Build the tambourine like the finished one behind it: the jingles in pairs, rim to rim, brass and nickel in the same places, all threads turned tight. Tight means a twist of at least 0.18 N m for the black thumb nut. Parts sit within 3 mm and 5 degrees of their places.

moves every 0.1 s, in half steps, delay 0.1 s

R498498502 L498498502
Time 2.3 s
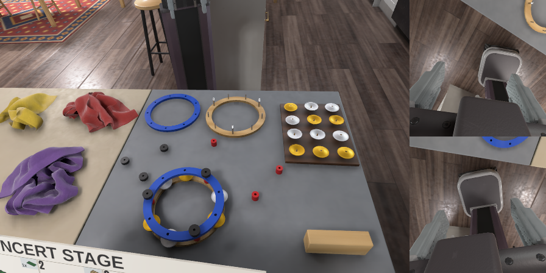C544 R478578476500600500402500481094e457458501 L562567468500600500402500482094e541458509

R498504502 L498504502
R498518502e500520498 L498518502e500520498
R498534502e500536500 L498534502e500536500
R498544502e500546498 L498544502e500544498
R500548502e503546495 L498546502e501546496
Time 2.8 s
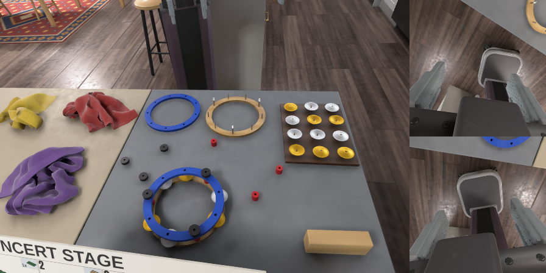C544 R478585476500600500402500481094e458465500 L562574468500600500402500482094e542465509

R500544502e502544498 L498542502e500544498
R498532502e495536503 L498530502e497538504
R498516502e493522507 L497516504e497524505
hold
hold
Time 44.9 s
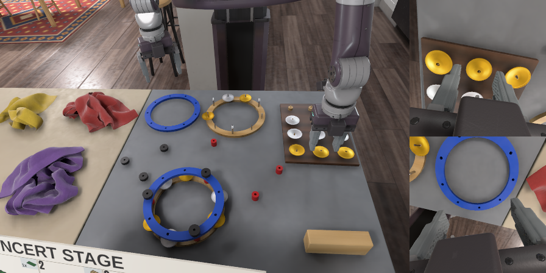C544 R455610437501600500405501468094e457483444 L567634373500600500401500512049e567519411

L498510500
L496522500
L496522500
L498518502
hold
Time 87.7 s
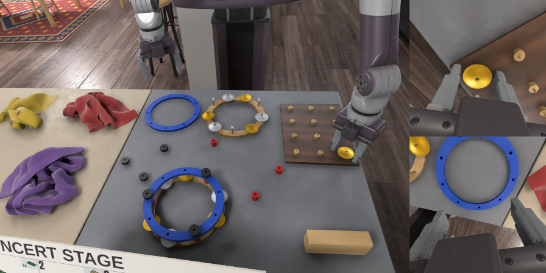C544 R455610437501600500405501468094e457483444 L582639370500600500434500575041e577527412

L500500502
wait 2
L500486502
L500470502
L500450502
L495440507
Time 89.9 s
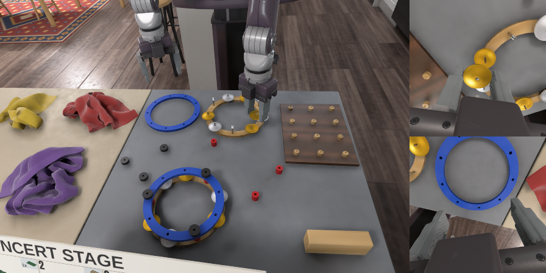C544 R454610437501600500405501468094e457483444 L523627401501600500434501575041e535506425

hold
hold
hold
L502514502
L502530502
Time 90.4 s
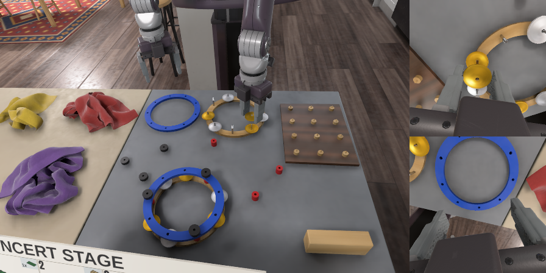C544 R454610437501600500405501468094e457483444 L522629402500600500434500575041e535508425

L500532500
L500526502
L502524504
L502522502
L500518500
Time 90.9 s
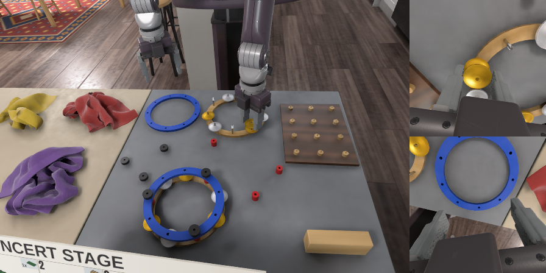C544 R454610437501600500405501468094e457483444 L522637402500600500434500575041e534515424

L500514502500500500510
L502506502498500500508
L502502502
hold
hold
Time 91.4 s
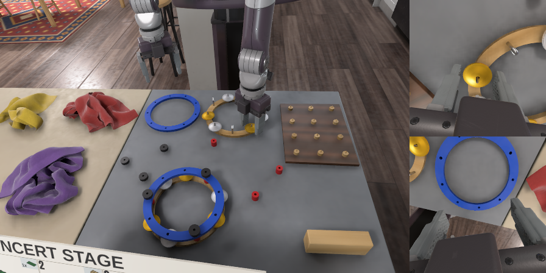C544 R454610437501600500405501468094e457483444 L522640402500600499434501575049e533517423

hold
R513504487500508500500 L500482502
R527512471500514500460 L502464502
R543520451500516500460 L508452499
R555526435500516500460 L516450500
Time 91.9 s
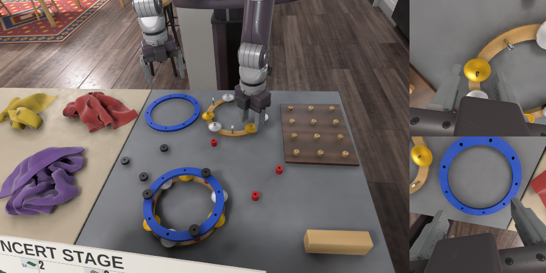C544 R460612430500600500403500476094e462485438 L523633402500600499434501575049e534511424

R552524440498514500500 L530458501502496500500
R541520453498510500460 L542472501502490500500
R538518460498508500475 L546478501500488500500
R543520453498510498500 L556478500500488500500
R553526438500514498500 L574478500500484500500
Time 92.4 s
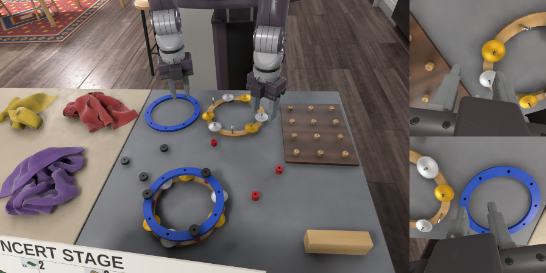C544 R472619415500600500401500487030e472493430 L534625401500600500428500569049e543503424

R562530427500516500500 L586478498500482500500
R566530422498516500500 L588480498500482500500
R564532424498516498500 L574482500500480498500
R560534427498516498500 L552486500500480498500
R546536441498516498500 L528492503502486498500
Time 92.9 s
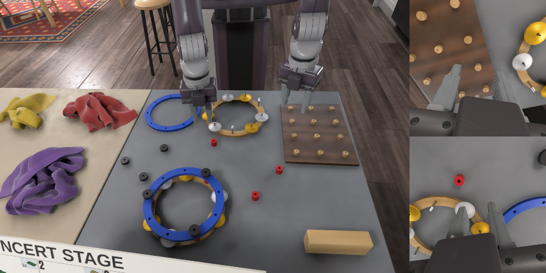C544 R489628394500600501400500503030e485508424 L554620400499600499416500555049e558497424

R526538465498516498500 L510496501
R511528487498512498500
R504512498
hold
R498498502
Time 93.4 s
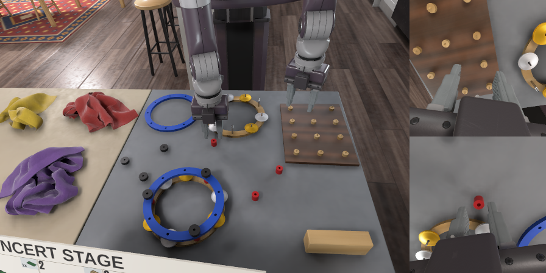C544 R493634390501600500401501511030e487515423 L556620400500600500415500553049e559497423

L500498502
hold
hold
R498496502
hold
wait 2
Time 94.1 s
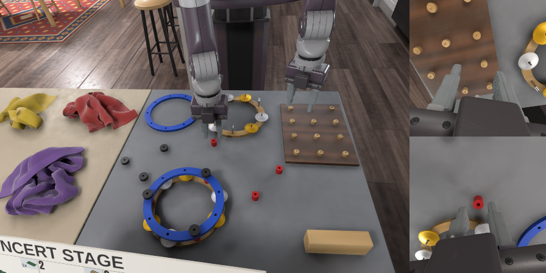C544 R492634390501600500401501511030e487515423 L556620400500600500415500553049e559497423

R498514502
R498530502
R498536502
R498532502
R500522502
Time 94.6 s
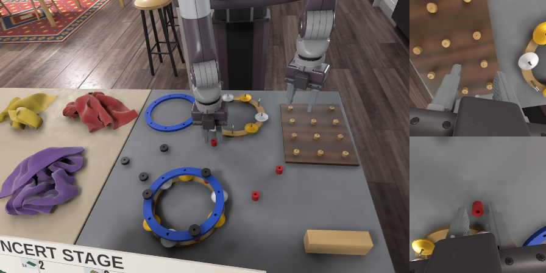C544 R492641390501600500401501511030e487522422 L556620400500600500415500553049e559497423

R500512502
hold
hold
R498498502500500500483
hold
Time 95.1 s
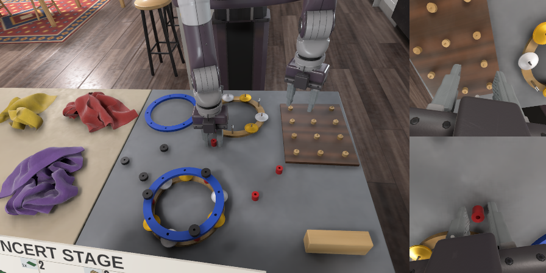C544 R492643390501600500401501511016e487523422 L556620400500600500415500553049e559497423

R500500502
hold
R500500502500500500496
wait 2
R500486502
R500468502
R498446502
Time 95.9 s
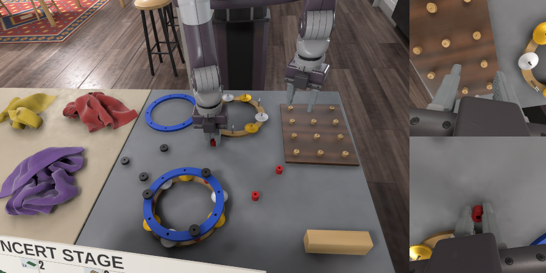C544 R492641390501600500401501511016e487520422 L556620400500600500415500553049e559497423

R499430506
R500416520
R499418540
R498446573
R499478603
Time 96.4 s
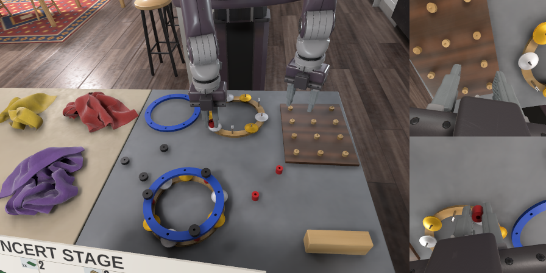C544 R492622395501600499401501511016e487500428 L556620400500600500415500553049e559497423

R499496613
R499500615
R497502615
R496504607
R499510581
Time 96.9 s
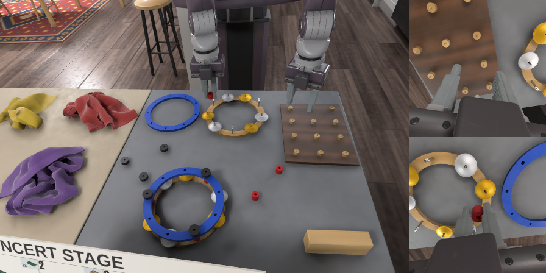C544 R492621426500600499401500511016e491494435 L556620400500600500415500553049e559497423

R500516550502500500500
R499514524
hold
hold
hold
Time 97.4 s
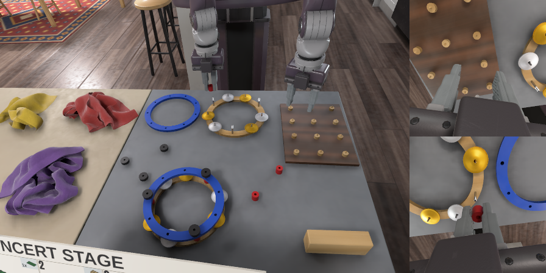C544 R492624435500600500401500511016e492497436 L556620400500600500415500553049e559497423

R502514500
R506530499
R504532500
R502526500
R500520500
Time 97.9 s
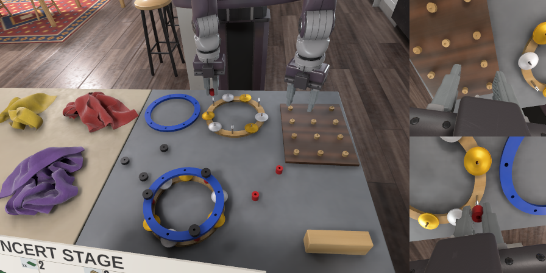C544 R493630435500600501401500511016e494503433 L556620400500600500415500553049e559497423

R498516502
R498508502
hold
R500498502
hold
R500500502
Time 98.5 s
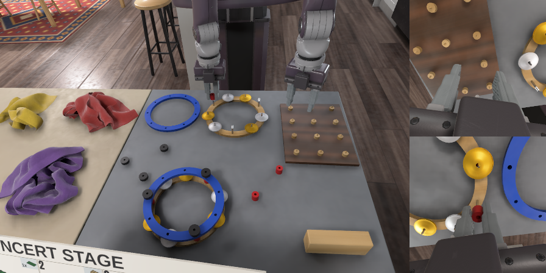C544 R493633435500600500401500511016e494506433 L556620400500600500415500553049e559497423

R500510502
R498520502
R498526500
R500528500
R500520500
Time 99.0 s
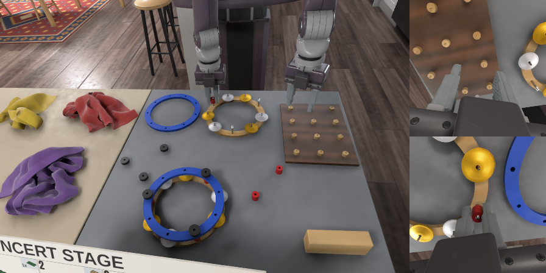C544 R493639434500600500401500511016e494512431 L556620400500600500415500553049e559497423

R500510502498500500512
R500504502
hold
hold
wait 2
R498484502 L496500498500484500500
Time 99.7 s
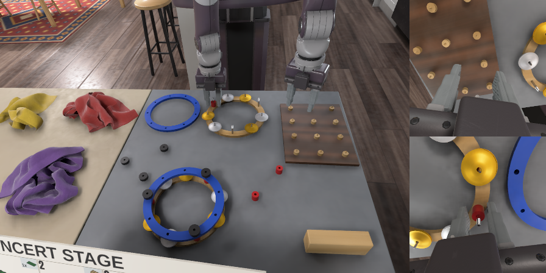C544 R493640434500600500401500511028e495513431 L556620400500600500415500553049e559497423

R496466502 L491500493500468500481
R490450503 L485502488498464500500
R476440505502498500500 L478504482500466500500
R446446504502484500500 L471504475500466500500
R416456503500470500500 L466506468498464500500
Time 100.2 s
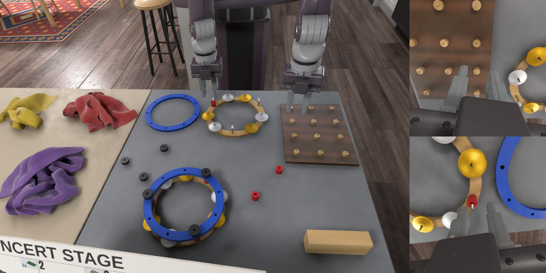C544 R487628435500600500400500506028e487500433 L551621396500600500403500523030e556500422

R404466505500464500500 L464508466500464500500
R406472507500462500500 L464506464500466500500
R426480506500462502500 L464506466498466500500
R450486506500464502500 L464506466498466502500
R474492503500478502500 L466508464498466502500
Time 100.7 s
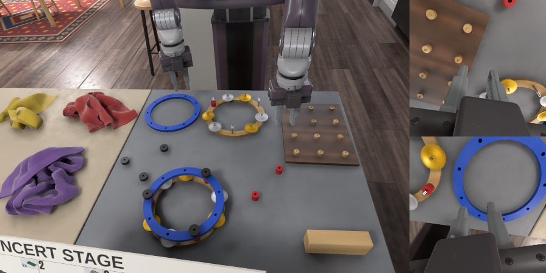C544 R465621436501600500404501472028e465494435 L541624386500600500401500490030e550506419

L466508464500464500500
L466508464500464500500
L466508466498466500500
L464508466498466502500
L464506466498466502500
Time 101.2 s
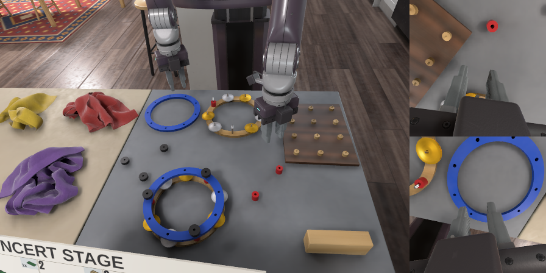C544 R464621436500600500405500469028e465493435 L531626375500600500410500457030e544514416

L466506464498466500500
L468506465498466500500
L473506471498466500500
L477504478498466502500
L484502486500464502500
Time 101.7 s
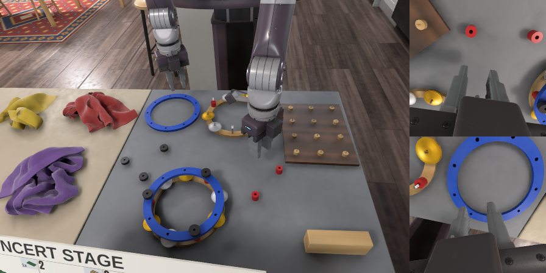C544 R464621436500600500405500469028e465493435 L522628366500600500428500430030e540524414

L491502491500466500500
L496500496498480500500
hold
hold
hold
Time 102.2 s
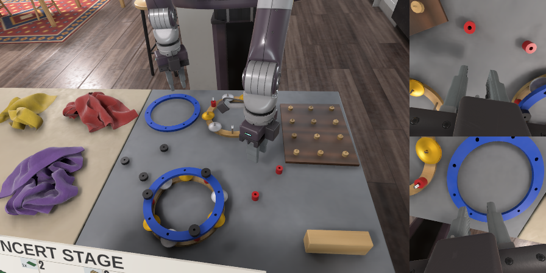C544 R464621436500600500405500469028e465493435 L521629365500600500440500420030e540526414

hold
R502498502
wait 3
B504500500
B515500500
L500500498 B529500500
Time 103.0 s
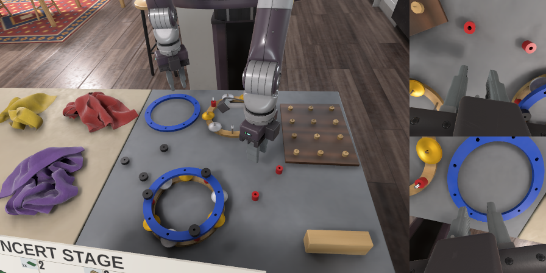C544 R464621435500600500405500469028e464493433 L521628364500600499440499420030e539526412

B540500500
R501502492 B543500500
B538500500
B527500500
B512500500
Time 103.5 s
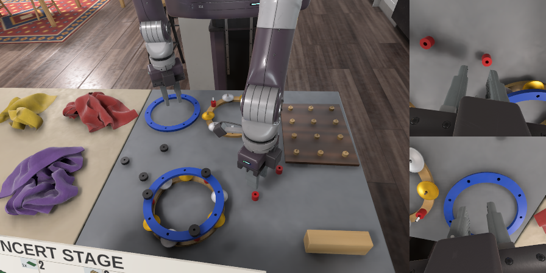C544 R462621413500600501405501469028e462493413 L518630342500600500440500420030e537525392

hold
hold
hold
hold
hold
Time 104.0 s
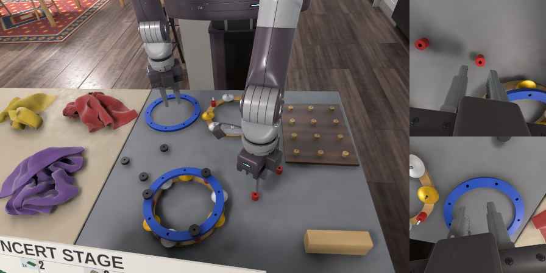C544 R462621414500600500405500469028e462493413 L518628343500600499440499420030e537526391

hold
hold
hold
hold
L500522500
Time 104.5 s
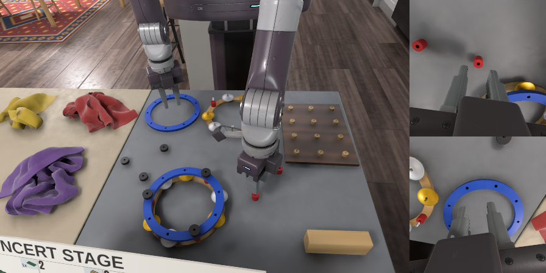C544 R462621413500600500405500469028e462493412 L518629342500600500440500420030e537526391

L500548500
L500558500
L500554502
L500536502
L500516502
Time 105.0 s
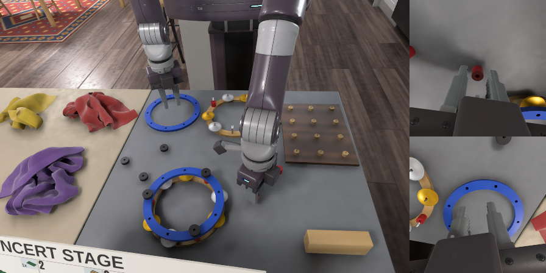C544 R462621413500600500405500469028e462493412 L518641342500600500440500420030e537539391

hold
hold
hold
L500498502500500500483
hold
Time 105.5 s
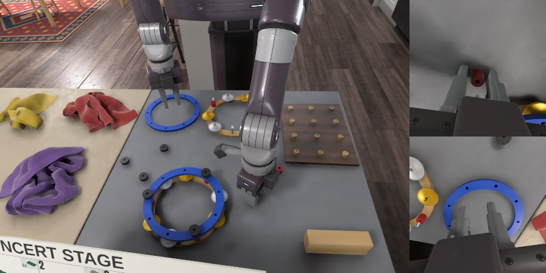C544 R462621413500600500405500469028e462493412 L518643342500600500440500420028e537540391

hold
hold
hold
L502498502500500500496
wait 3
L500484502
L500468502
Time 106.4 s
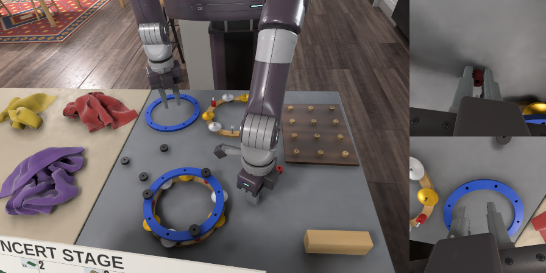C544 R462621413500600500405500469028e462493412 L518642342500600500440500420017e537539391

L500446502
L501430508
L498418520
L495418541
L488444572
